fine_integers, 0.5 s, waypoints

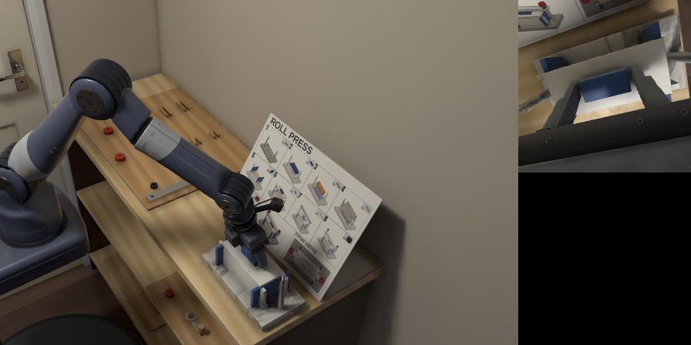R 434 -415 112, 26 -1 -97, -5 -100 0, 71. Base. Camera -165 -1126 1122, 50 59 -63, 78 -62 4
43412,-41460,11200,31100,-779,4080,7076,0,0,0

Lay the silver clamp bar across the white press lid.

43399,-41435,13381,31108,-784,4099,7245,3,-3,0
